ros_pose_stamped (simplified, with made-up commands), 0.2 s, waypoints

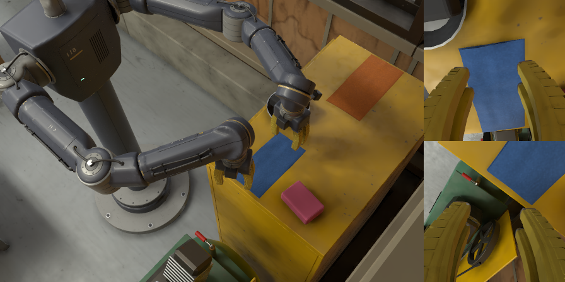R 722 -77 87, -1 0 -100, 92 40 -1, 59. L 770 140 67, 1 0 -100, 99 -17 1, 57. Camera 1048 -496 1237, -34 37 -87, 81 59 -7
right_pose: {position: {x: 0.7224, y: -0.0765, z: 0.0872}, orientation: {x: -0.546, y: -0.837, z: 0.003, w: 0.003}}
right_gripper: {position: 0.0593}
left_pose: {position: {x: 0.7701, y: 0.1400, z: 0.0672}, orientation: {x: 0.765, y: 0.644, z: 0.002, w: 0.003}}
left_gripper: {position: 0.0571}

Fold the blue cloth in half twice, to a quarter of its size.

right_pose: {position: {x: 0.7391, y: -0.0426, z: 0.0741}, orientation: {x: -0.691, y: -0.723, z: -0.001, w: 0.000}}
right_gripper: {position: 0.0568}
left_pose: {position: {x: 0.7707, y: 0.1415, z: 0.0676}, orientation: {x: 0.754, y: 0.656, z: 0.000, w: -0.001}}
left_gripper: {position: 0.0562}
